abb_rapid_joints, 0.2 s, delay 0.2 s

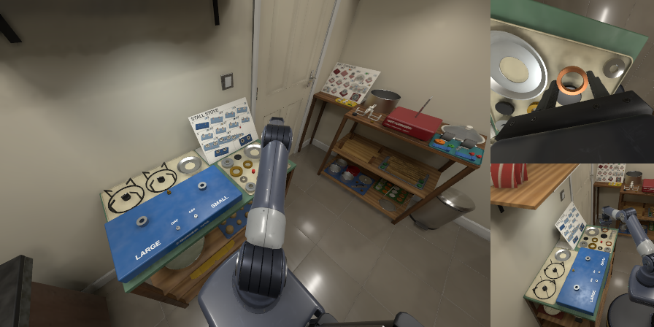R joints 51 71 36 0 73 8, 468 -506 49, 0 0 -100, -86 -51 0, 56. Torso joints 521. Base. Camera 3 98 729, 54 -46 -71, -64 -76 0
MoveAbsJ [51.1,71.2,35.9,-0.1,72.6,8.3], vmax, fine, tool0;
g_MoveTo 56.4;
Set_torso [520.7];
Set_base [0.0,0.0,0.0];

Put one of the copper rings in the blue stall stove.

MoveAbsJ [43.7,57.1,59.7,-0.1,62.8,3.2], vmax, fine, tool0;
g_MoveTo 45.5;
